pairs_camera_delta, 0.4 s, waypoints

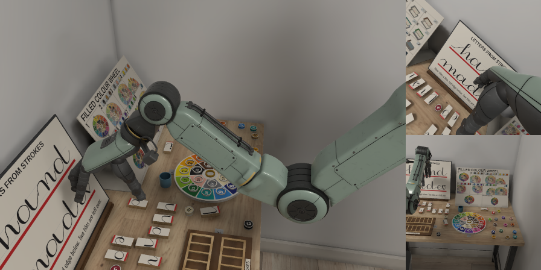R -210 134 822, -2 81 59, -100 -1 -2, 115, tips 19 -13 148, 27 125 149, 5 126 150, -16 126 145. Base. Camera 815, 2 -81 -59

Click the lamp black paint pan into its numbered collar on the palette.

position x=+3 y=-3 z=+1 rotation rx=-0.1 ry=-0.1 rz=+0.1 thumb thumb_x=+0 thumb_y=+0 thumb_z=+0 | base forward=-41 left=+3 turn_left=-7.9
